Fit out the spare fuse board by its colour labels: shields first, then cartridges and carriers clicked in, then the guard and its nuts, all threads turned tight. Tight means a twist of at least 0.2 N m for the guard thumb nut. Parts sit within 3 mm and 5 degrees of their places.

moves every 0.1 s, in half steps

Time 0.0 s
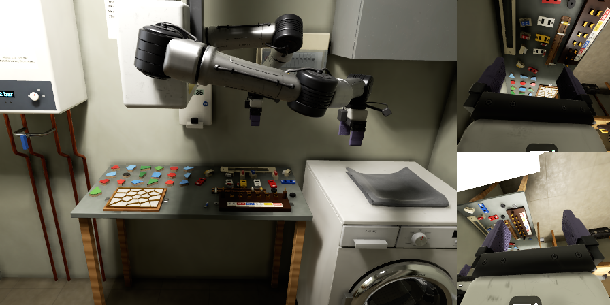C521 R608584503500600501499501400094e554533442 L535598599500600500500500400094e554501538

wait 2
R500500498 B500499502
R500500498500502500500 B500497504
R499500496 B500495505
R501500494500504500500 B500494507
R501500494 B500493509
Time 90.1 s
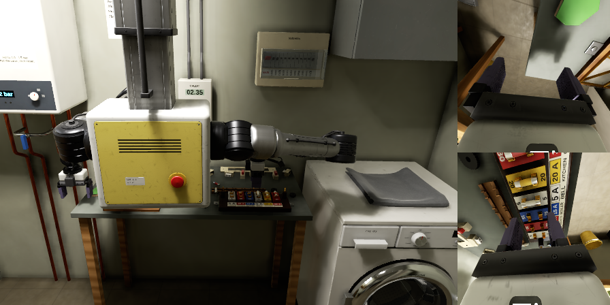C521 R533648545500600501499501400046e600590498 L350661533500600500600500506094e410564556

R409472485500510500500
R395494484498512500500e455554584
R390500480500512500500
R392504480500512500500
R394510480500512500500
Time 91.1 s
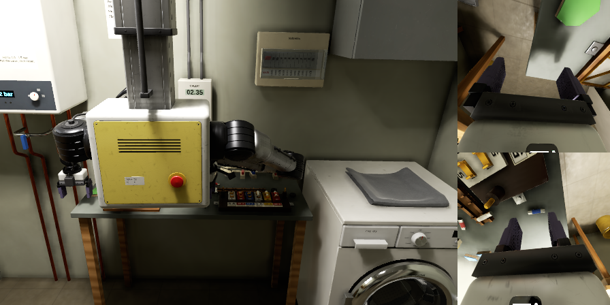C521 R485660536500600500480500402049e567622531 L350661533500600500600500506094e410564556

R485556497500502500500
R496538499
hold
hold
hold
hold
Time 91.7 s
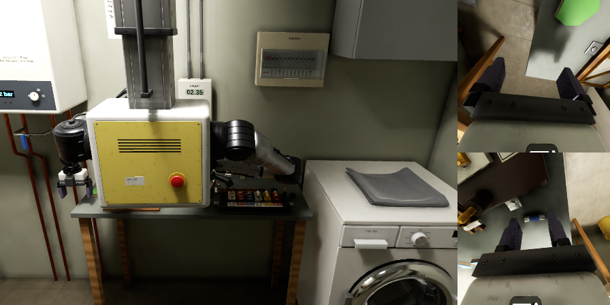C521 R484666536500600500480500402049e565626529 L350661533500600500600500506094e410564556

R498510498
R498518498
R498520498
R500516498
hold
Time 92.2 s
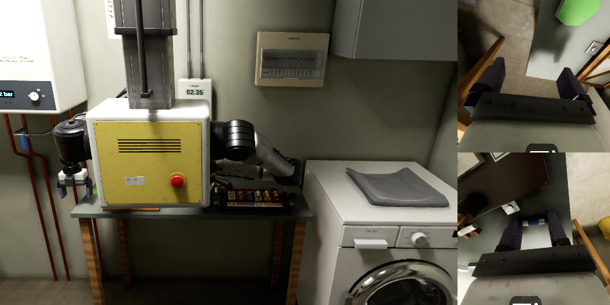C521 R483670535500600500480500402049e564627528 L350661533500600500600500506094e410564556

hold
R500500502
R500500502500500500479
R500500500
hold
hold
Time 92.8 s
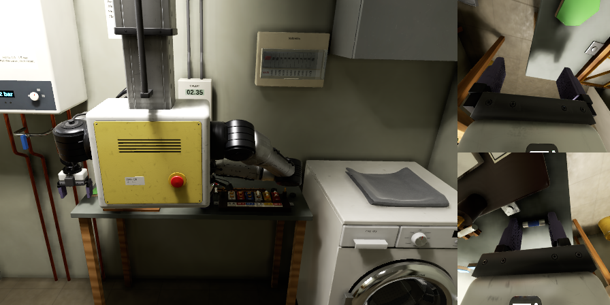C521 R483670535500600500480500402049e565627528 L350661533500600500600500506094e410564556

hold
hold
hold
hold
R500488500e502490510
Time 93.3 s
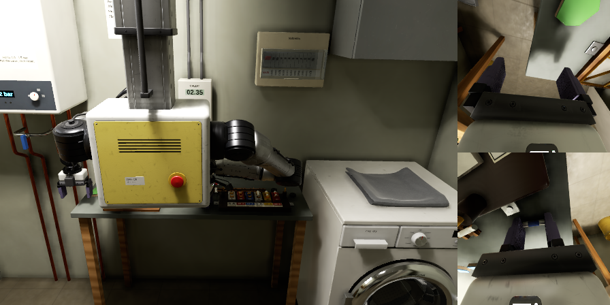C521 R483670535500600500480500402037e565627528 L350661533500600500600500506094e410564556

R502464500
R509438502
R517418505500498500500
R536418509500496500500
R560430515500492500500
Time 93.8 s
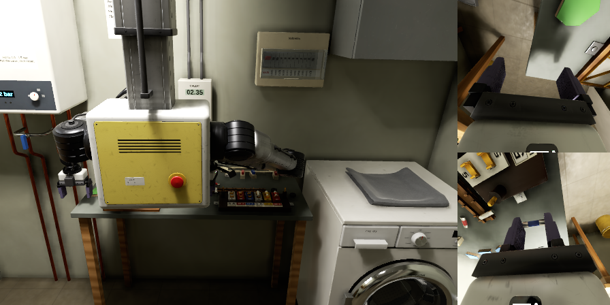C521 R487654536500600501481500402037e568619532 L349661533500600500600500506094e410564556

R583450517498488500500
R593472519498488500500
R598488522500488500500
R598500522500486500500
R596510522500486498500
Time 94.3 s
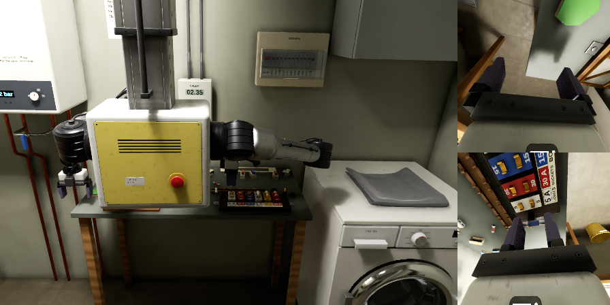C521 R512647542499600500493500400037e589602516 L350661533500600500600500506094e409564556

R594520521500488498500
R576532516500490500500
R549542511502494500500
R523544506502496500500
R509538502500498500500
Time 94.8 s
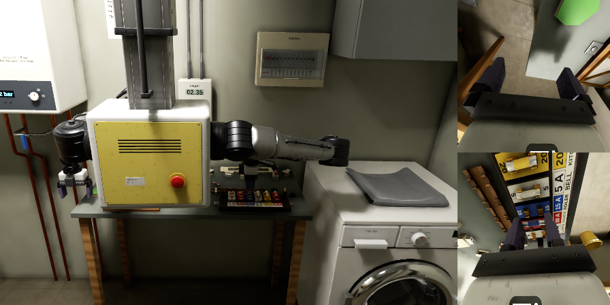C521 R528655546500600500501500400037e597596503 L350661533500600500600500506094e410564556

R502526500
hold
R500502500
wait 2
R500502500
R500506500
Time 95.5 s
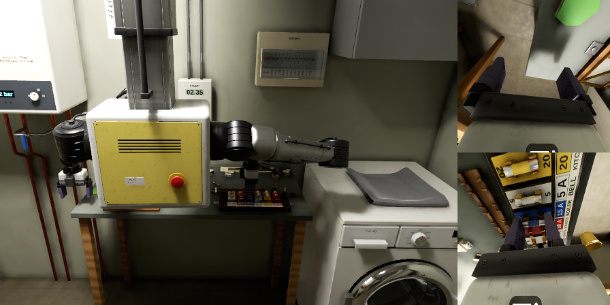C521 R529659546500600500501500400037e597597503 L350661533500600500600500506094e410564556

R500510500
R500512500
R500514498
R500516498
R500516498
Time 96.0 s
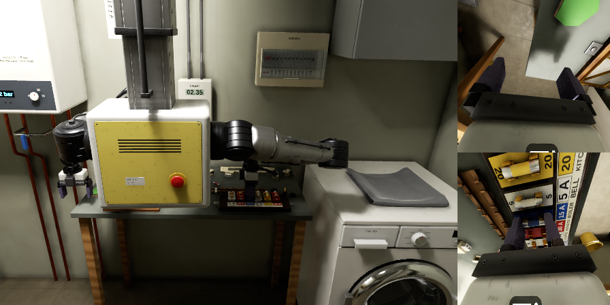C521 R529661546500600500501500400037e596598503 L350661533500600500600500506094e410564556

R500512498
R500512498
hold
R500506498
R500500498
R500498498
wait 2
R500498498500500500510
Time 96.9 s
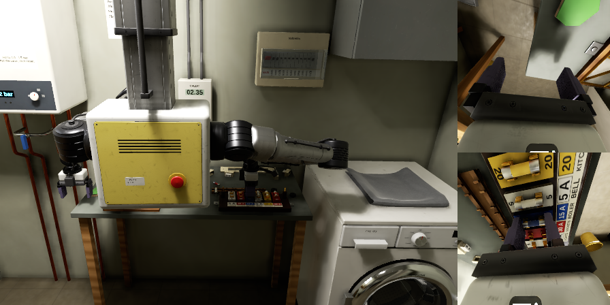C521 R529661546500600500501500400037e596598503 L350661533500600500600500506094e410564556

R500498498500500500509
hold
hold
hold
hold
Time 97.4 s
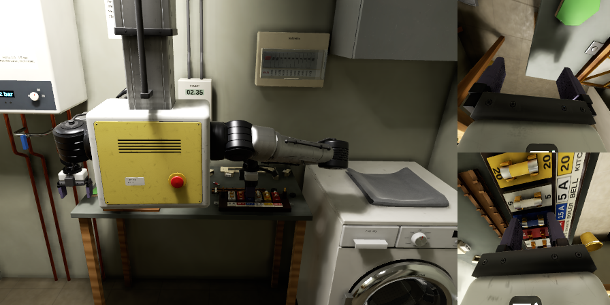C521 R529661546500600500501500400046e596598503 L350661533500600500600500506094e410564556

R497492505500498500500
R490478512500494500500
R477474527500484500500
R460486544500472500503
R447498555500466500500e460528567
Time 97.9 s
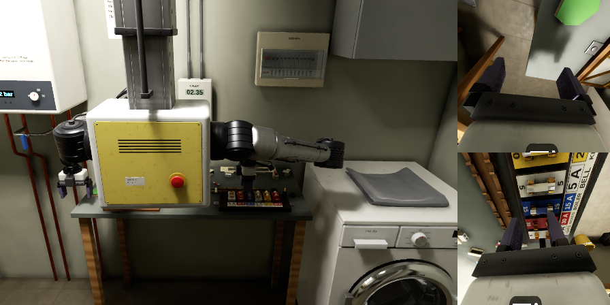C521 R524657551500600500513500401046e593600509 L350662533500600500600500506094e410564556

R442502560500464500500
R445500562500464500500
R444500560500464500500
R444500560500464500500
R444500560500464500500
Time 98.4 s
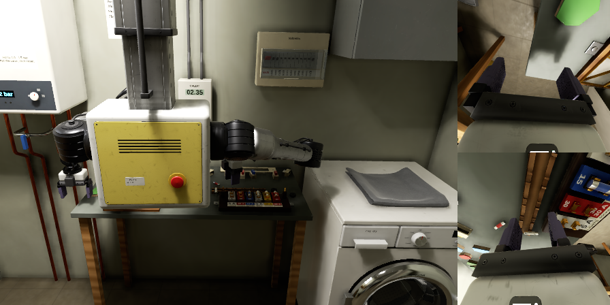C521 R509657567500600500545500411049e580607527 L350661533500600500600500506094e410564556

R444500560500464500500
R444502560500464500500
R447512555500466500500
R454524548500470502500
R468536535502478502500
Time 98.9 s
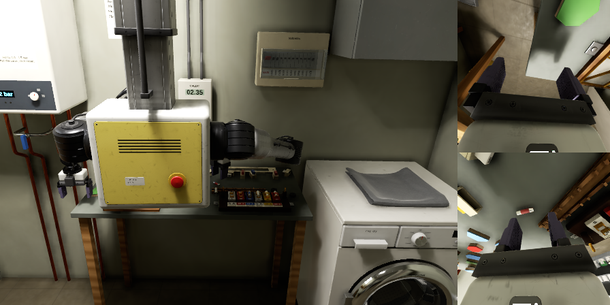C521 R494660582500600499571500430049e564610540 L350661533500600500600500506094e410564556

R485542517502488500500
R495534505
hold
hold
hold
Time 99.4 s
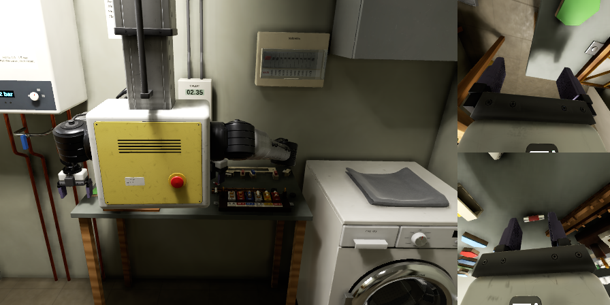C521 R492666585500600500575500433049e561613541 L350661533500600500600500506094e410564556

R500510500
R500520498
R500520498
R500514500
R500508500
